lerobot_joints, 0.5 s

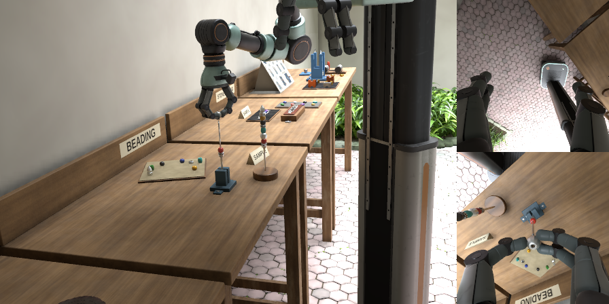R joints -26 23 136 21 -107 3, 269 -283 207, 0 0 -100, 97 24 0, 12, tips 0 -16 129, 12 13 131, -12 13 130. L joints -18 137 122 123 -51 117, 411 362 448, 0 0 -100, 0 -100 0, 126, tips 0 75 145, 12 -74 147, -12 -74 147. Torso joints 926. Base. Camera 819 946 501, -41 -87 -28, -90 44 -7
{"right_j1.pos": -25.9, "right_j2.pos": 23.1, "right_j3.pos": 135.8, "right_j4.pos": 21.4, "right_j5.pos": -106.7, "right_j6.pos": 2.8, "right_grip.pos": 9, "right_thumb_x.pos": 0.0, "right_thumb_y.pos": -16.0, "right_thumb_z.pos": 129.2, "right_index_x.pos": 11.5, "right_index_y.pos": 12.6, "right_index_z.pos": 130.7, "right_middle_x.pos": -11.5, "right_middle_y.pos": 13.0, "right_middle_z.pos": 130.3, "left_j1.pos": -18.1, "left_j2.pos": 136.7, "left_j3.pos": 121.6, "left_j4.pos": 123.2, "left_j5.pos": -51.2, "left_j6.pos": 117.5, "left_grip.pos": 100, "left_thumb_x.pos": 0.0, "left_thumb_y.pos": 75.1, "left_thumb_z.pos": 145.4, "left_index_x.pos": 11.5, "left_index_y.pos": -74.1, "left_index_z.pos": 146.5, "left_middle_x.pos": -11.5, "left_middle_y.pos": -74.1, "left_middle_z.pos": 146.5, "t1.pos": 926.5, "forward.pos": 0.0, "left.pos": 0.0, "turn_left.pos": 0.0}

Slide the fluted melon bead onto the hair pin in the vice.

{"right_j1.pos": -26.7, "right_j2.pos": 21.2, "right_j3.pos": 133.6, "right_j4.pos": 19.4, "right_j5.pos": -104.4, "right_j6.pos": 0.7, "right_grip.pos": 0, "right_thumb_x.pos": 0.0, "right_thumb_y.pos": -12.2, "right_thumb_z.pos": 127.2, "right_index_x.pos": 11.5, "right_index_y.pos": 10.2, "right_index_z.pos": 129.4, "right_middle_x.pos": -11.5, "right_middle_y.pos": 11.1, "right_middle_z.pos": 128.9, "left_j1.pos": -18.1, "left_j2.pos": 136.8, "left_j3.pos": 121.6, "left_j4.pos": 123.3, "left_j5.pos": -51.1, "left_j6.pos": 117.4, "left_grip.pos": 100, "left_thumb_x.pos": 0.0, "left_thumb_y.pos": 75.2, "left_thumb_z.pos": 145.4, "left_index_x.pos": 11.5, "left_index_y.pos": -74.1, "left_index_z.pos": 146.5, "left_middle_x.pos": -11.5, "left_middle_y.pos": -74.1, "left_middle_z.pos": 146.5, "t1.pos": 926.5, "forward.pos": 0.0, "left.pos": 0.0, "turn_left.pos": 0.0}
